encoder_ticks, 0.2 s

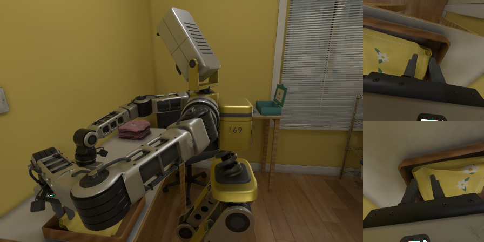R joints 89 -20 -104 50 96 -69 -19, 462 184 852, 9 15 -98, -100 4 -9, 32. L joints 72 61 -78 97 86 -78 -57, 467 286 852, 8 -16 -98, 100 -3 9, 29. Torso joints 368. Base. Camera 16 755 1302, 14 -95 -29, -99 -14 -4
3056,1825,865,2617,3139,1264,1835,32,2866,2740,1158,3156,3023,1162,1401,29,368,0,0,2048

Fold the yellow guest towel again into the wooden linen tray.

3076,1832,876,2638,3137,1255,1848,32,2879,2746,1169,3168,3031,1145,1405,33,368,0,0,2048
